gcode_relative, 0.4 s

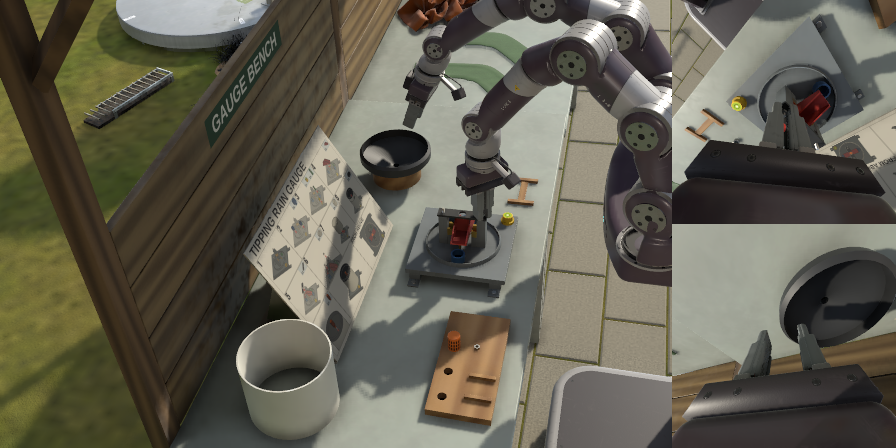R 616 -261 125, 33 -5 -94, 15 99 0, 39. L 394 66 122, 0 0 -100, 78 62 0, 9. Base. Camera 173 1443 1274, 29 -71 -64, -95 -29 -11

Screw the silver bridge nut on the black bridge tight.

T1 G91 G1 X0.1 Y0.4 Z0.1
T2 G91 G1 X0.4 Y0.0 Z-0.2 A0.0 B0.1 C-51.5 S0.2
